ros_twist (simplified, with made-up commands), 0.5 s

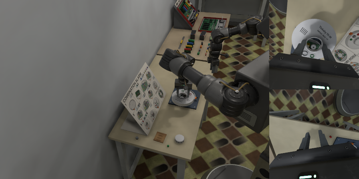R 574 -297 107, 0 0 -100, -82 58 0, 30. L 524 66 110, -1 0 -100, 77 64 -1, 57. Base. Camera -306 984 1227, 64 -41 -65, -60 -79 -9

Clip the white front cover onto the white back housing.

right_twist: {linear: {x: 0.000, y: 0.000, z: 0.000}, angular: {x: 0.00, y: 0.00, z: 0.00}}
right_gripper: {position: 0.030}
left_twist: {linear: {x: 0.058, y: -0.090, z: 0.024}, angular: {x: 0.00, y: -0.01, z: -1.39}}
left_gripper: {position: 0.048}
cmd_vel: {linear: {x: 0.000, y: 0.000}, angular: {z: 0.000}}
